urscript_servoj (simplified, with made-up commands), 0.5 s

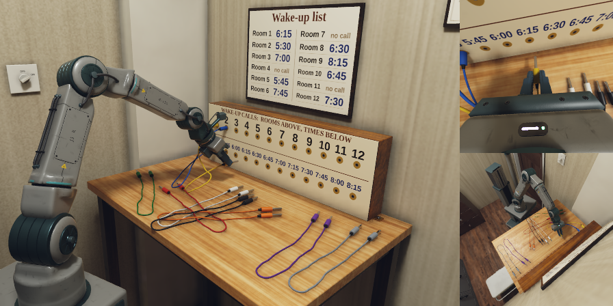R joints -20 25 -34 100 6 20 13, 683 -111 71, 59 -27 -76, -41 -91 1, 12. Torso joints 304. Camera -378 -719 497, 83 47 -31, 49 -87 2
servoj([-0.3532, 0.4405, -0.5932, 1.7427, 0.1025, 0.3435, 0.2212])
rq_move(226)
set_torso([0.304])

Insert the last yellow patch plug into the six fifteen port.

servoj([-0.1564, 0.4649, -0.4006, 1.6679, 0.1788, 0.3413, 0.0295])
rq_move(254)
